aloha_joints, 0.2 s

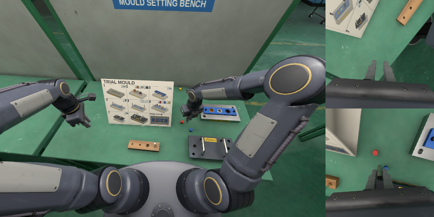R joints -7 30 4 113 -31 45 19, 412 -154 115, 0 1 -100, 26 -97 -1, 15. L joints 12 -1 -7 115 -22 61 -77, 323 360 221, 0 0 -100, -92 -38 0, 18. Torso joints 577. Base. Head 0 54. Camera 45 0 730, 58 0 -81, 0 -100 0
[0.218, -0.022, -0.114, 2.012, -0.383, 1.066, -1.338, 0.17, -0.130, 0.529, 0.061, 1.976, -0.536, 0.778, 0.331, 0.13, 0.577, 0.000, 0.000, 0.000, -0.002, 0.950]

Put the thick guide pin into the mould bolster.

[0.217, -0.022, -0.114, 2.012, -0.384, 1.066, -1.336, 0.17, 0.021, 0.539, 0.038, 1.867, -0.518, 0.812, 0.148, 0.00, 0.577, 0.000, 0.000, 0.000, -0.004, 0.947]
